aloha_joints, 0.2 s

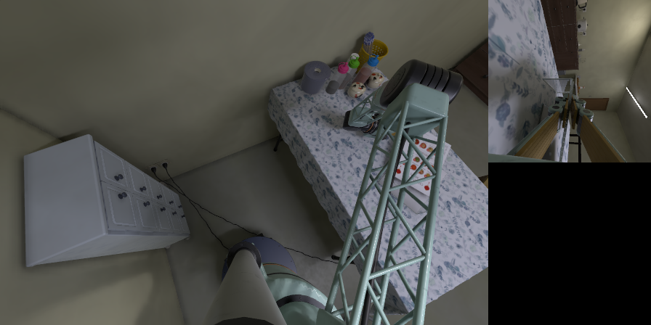R joints -39 87 71 -104 76 79, 988 357 82, 83 -54 -13, 1 -22 97, 6. Torso joints 282. Camera 2 261 936, 14 33 -93, 92 -40 0
[-0.672, 1.522, 1.242, -1.823, 1.331, 1.387, 0.04, 0.282]

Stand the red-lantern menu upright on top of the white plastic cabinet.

[-0.674, 1.506, 1.255, -1.812, 1.328, 1.378, 0.00, 0.282]
